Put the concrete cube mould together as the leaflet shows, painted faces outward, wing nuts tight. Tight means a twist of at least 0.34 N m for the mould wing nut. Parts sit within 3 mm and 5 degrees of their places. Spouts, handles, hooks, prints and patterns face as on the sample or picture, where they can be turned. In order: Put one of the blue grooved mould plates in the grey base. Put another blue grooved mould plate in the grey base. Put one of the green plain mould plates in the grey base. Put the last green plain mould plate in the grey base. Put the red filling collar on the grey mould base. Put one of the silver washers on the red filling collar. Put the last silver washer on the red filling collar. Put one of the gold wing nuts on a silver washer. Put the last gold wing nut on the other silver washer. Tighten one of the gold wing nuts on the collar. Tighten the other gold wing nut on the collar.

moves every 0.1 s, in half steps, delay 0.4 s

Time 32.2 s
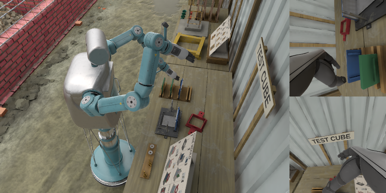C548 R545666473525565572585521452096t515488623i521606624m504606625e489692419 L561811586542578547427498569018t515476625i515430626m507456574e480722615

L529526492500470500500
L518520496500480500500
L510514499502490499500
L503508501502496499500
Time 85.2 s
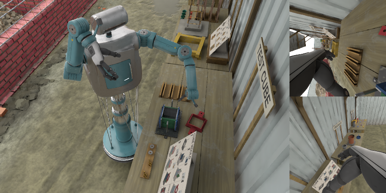C548 R469653435575565509494521403096t515488623i521606624m504606625e407684463 L569804533454580538443506418096t515526615i521380616m504381617e564725551

L525528468482552489500t500496502m500501500
L526526470480552490500t501500500i500499500m500501500
L526526472479552494500t500499501m500499500e514502529
L524526471478552497500t501500500m500499500e517510543
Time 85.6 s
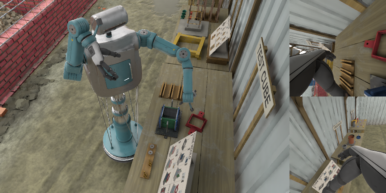C548 R469653435575565509494521403096t515488623i521606624m504606625e407684463 L575810526473586543422506438096t515525616i521385618m504384619e562726547

L525526473478552497500t501499501i500501500e517510543
L526528472478552499500t500499500
L526532472480552503500t499500500
L528532471479552505500e513516551
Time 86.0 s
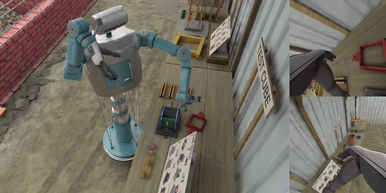C548 R469653435575565509494521403096t515488623i521606624m504606625e407684463 L582816519494593537404505472096t515524616i521383618m504384619e563725550

L530532475480550504500e510518543
L530534477483544506500
L525534479485536507500
L521532482489528506500
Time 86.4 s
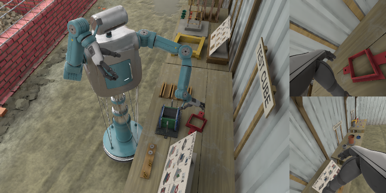C548 R469653435575565509494521403096t515488623i521606624m504606625e407684463 L587822512506597522401503510096t516522617i521384618m504383619e566727558

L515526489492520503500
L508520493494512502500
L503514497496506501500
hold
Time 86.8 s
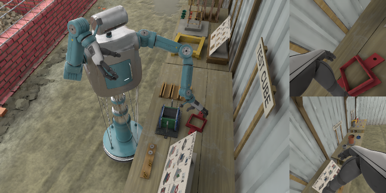C548 R469653435575565509494521403096t515488623i521606624m504606625e407684463 L593830506506600508409502541096t515522617i521384618m504383619e567731565

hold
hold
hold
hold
